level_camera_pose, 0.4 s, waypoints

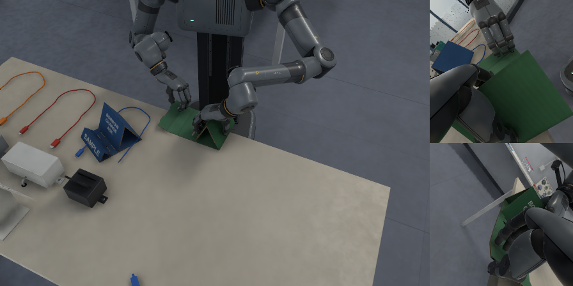R -123 970 992, 3 95 -31, 90 -16 -41, 28, tips 17 22 124, 25 67 125, 6 67 125, -14 67 121. L 3 956 860, -1 100 -1, 92 0 -40, 67, tips 16 -5 123, 27 -87 125, 6 -88 124, -16 -87 121. Camera 1771, 1 77 64, 100 -1 0
R469742498503595469590484459028t500500500i500500500m500500500r500500500 L501739465499600499592500460067t500500500i500500500m500500500r500500500

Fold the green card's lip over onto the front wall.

R471742497477596483590514459012t500509498i500499500 L501742465500600500592500461052t501484500i499508500m500505500r500502500
